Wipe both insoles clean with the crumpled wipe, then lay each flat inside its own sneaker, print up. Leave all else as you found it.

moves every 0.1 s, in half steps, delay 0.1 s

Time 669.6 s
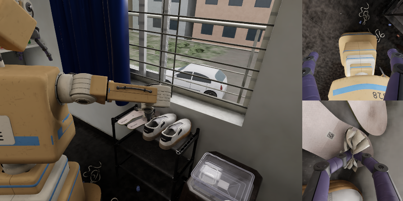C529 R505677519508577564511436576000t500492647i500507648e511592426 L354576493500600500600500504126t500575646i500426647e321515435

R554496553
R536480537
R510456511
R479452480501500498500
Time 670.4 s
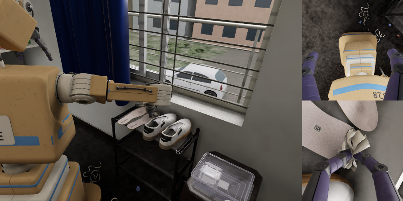C529 R504671518509576564510435576000t500492647i500507648e511590426 L354576493500600500600500504126t500575646i500426647e321515435

R426496430
R426496430
R426496430
R426496430
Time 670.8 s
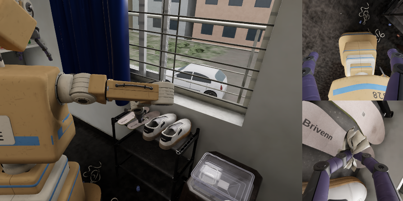C529 R488671503509576564510436576000t500492647i500507648e513586420 L354576493500600500600500504126t500575646i500426647e321515435

R428498431
R442498445
R470498472
hold
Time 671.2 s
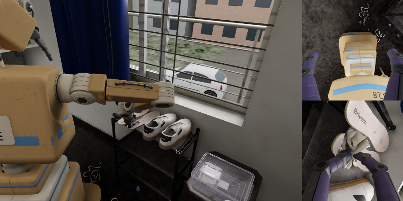C529 R475671491509577564510436576000t500492647i500507648e513587419 L354576493500600500600500504126t500575646i500426647e321515435

hold
hold
hold
R502508501
R504532505
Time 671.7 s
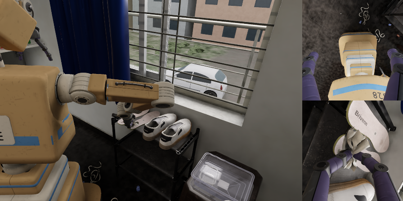C529 R475671491508576564511436576000t500492647i500507648e513587418 L354576493500600500600500504126t500575646i500426647e321515435

R506536513
R505512527
R512492538501498498500
R532490546
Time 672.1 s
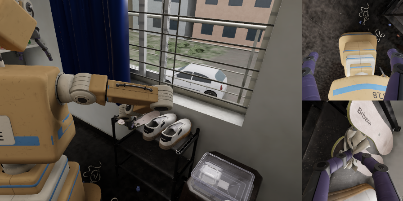C529 R477677495508576564510436576000t500492647i500507648e512591420 L354576493500600500600500504126t500575646i500426647e321515435

R549496550
R554496553
R552496552
R551496554
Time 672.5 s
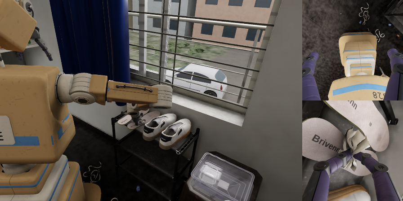C529 R487676506508576564509435576000t500492647i500507648e512591422 L354576493500600500600500504126t500575646i500426647e321515435

R550498552
R551496554
R550496552
R552496556
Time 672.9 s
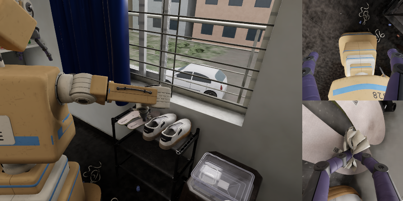C529 R498676518508576564509435576000t500492647i500507648e511593426 L354576493500600500600500504126t500575646i500426647e321515435

R551498554
R551496551
R548496544
R542496538
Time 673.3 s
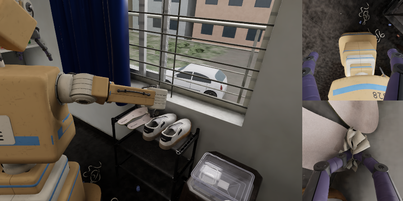C529 R509677529508576564510436576000t500492647i500507648e507598433 L354576493500600500600500504126t500575646i500426647e321515435

R528480527
R508450510
R480444487
R443470467
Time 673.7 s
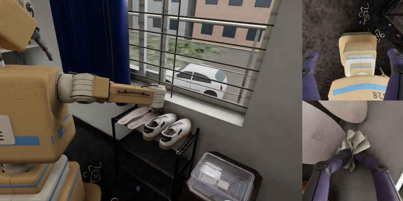C529 R514671534508576564509435576000t500492647i500507648e506598437 L354576493500600500600500504126t500575646i500426647e321515435

R417490455
R409498453
R409498453
R409498453499500502500
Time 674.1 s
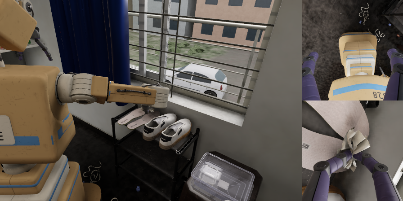C529 R497669525509576564509435576000t500492647i500507648e509594431 L354576493500600500600500504126t500575646i500426647e321515435

R409498450
R410498451
R408498451
R409498453
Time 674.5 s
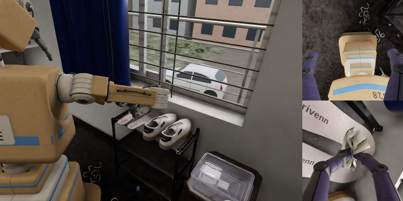C529 R478669515508576564510435576000t500492647i500507648e509596430 L354576493500600500600500504126t500575646i500426647e321515435

R408498451
R408498451
R431496464
R464496482
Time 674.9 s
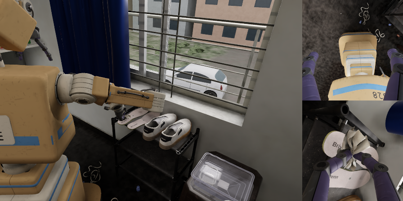C529 R459669505508576564510435576000t500492647i500507648e506602434 L354576493500600500600500504126t500575646i500426647e321515435

hold
hold
hold
hold
R501516506
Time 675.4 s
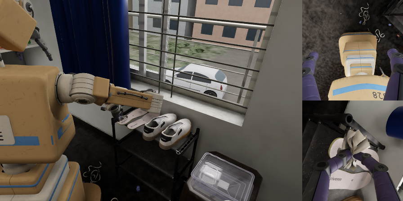C529 R457669504508576564510436576000t500492647i500507648e503605436 L354576493500600500600500504126t500575646i500426647e321515435

R505536510498500499500
R511538509
R515528502
R517512496
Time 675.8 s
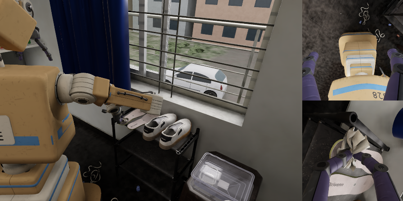C529 R458676506508577563510437577000t500492647i500507648e503607434 L354576493500600500600500504126t500575646i500426647e321515435

R514502492
R504500498
R495500504
R492500505
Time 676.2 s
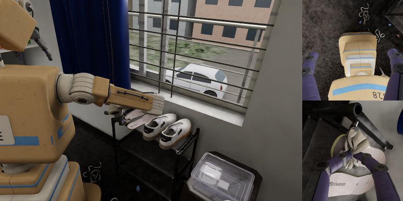C529 R461677505508577563510436576000t500492647i500507648e505606432 L354576493500600500600500504126t500575646i500426647e321515435

hold
hold
hold
hold
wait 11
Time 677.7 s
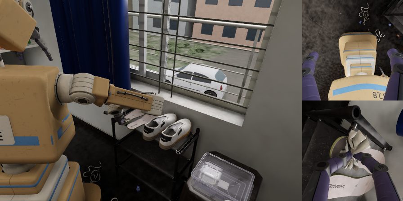C529 R460677506508577563510436576000t500492647i500507648e504606433 L354576493500600500600500504126t500575646i500426647e321515435

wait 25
R498500499
hold
hold
hold
hold
hold
hold
hold
hold
hold
hold
hold
hold
hold
hold
R505498508
R515498521501502498500
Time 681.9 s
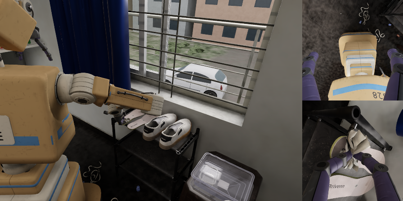C529 R460677506508577563510436576000t500492647i500507648e504606433 L354576493500600500600500504126t500575646i500426647e321515435

R531500541
R548498556
R556498566
R558498569
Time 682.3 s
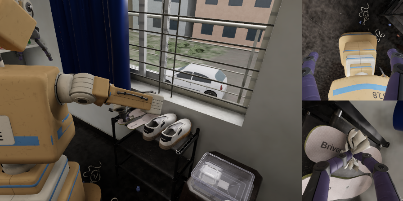C529 R468677516509577564510436576000t500492647i500507648e504606434 L354576493500600500600500504126t500575646i500426647e321515435

R556498566
R555498563
R549496554
R546496550
